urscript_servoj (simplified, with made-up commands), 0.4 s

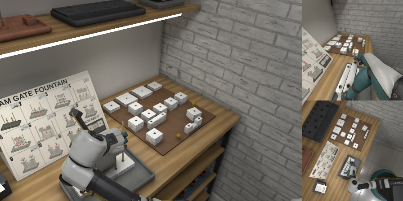R joints 63 -6 59 -56 -104 116, 654 -320 988, 48 -30 -82, -49 -87 3, 96, tips 15 -17 120, 21 111 122, 4 110 124, -12 104 121, -28 102 103. Torso joints 261. Base. Camera 333 190 1575, 26 -79 -56, -94 -35 6
servoj([1.0985, -0.1113, 1.0219, -0.9792, -1.8093, 2.0214])
rq_move(0)
set_thumb([0.015, -0.017, 0.120])
set_index([0.021, 0.111, 0.122])
set_middle([0.004, 0.110, 0.124])
set_ring([-0.012, 0.104, 0.121])
set_little([-0.028, 0.102, 0.103])
set_torso([0.261])
set_base([0.000, 0.000, 0.0000])

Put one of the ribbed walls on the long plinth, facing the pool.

servoj([1.0685, -0.1114, 1.0279, -0.9866, -1.7884, 2.0468])
set_thumb([0.015, -0.014, 0.120])
set_index([0.020, 0.106, 0.124])
set_middle([0.004, 0.108, 0.124])
set_little([-0.028, 0.104, 0.103])
set_base([0.000, 0.000, 0.0001])
